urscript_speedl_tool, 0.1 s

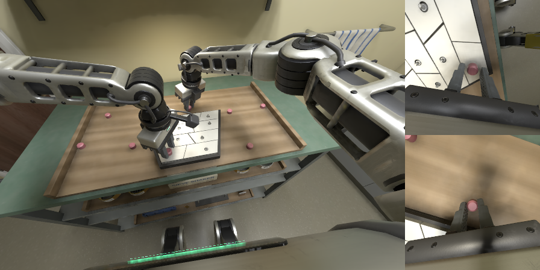R -59 381 470, -14 98 15, 74 0 67, 21. L -106 351 227, -1 100 0, -32 0 -95, 30. Base. Head -7 51. Camera 1215, 0 78 63, 100 0 0

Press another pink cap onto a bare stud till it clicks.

speedl(in_tool([-0.040, 0.001, -0.157, 0.00, 0.00, 0.00]), a=5) # right
rq_move(226) # right
speedl(in_tool([-0.059, 0.008, -0.070, 0.00, 0.01, 0.17]), a=5) # left
rq_move(184) # left
set_base([0.000, 0.000, 0.00])
set_head([0.00, 0.00])
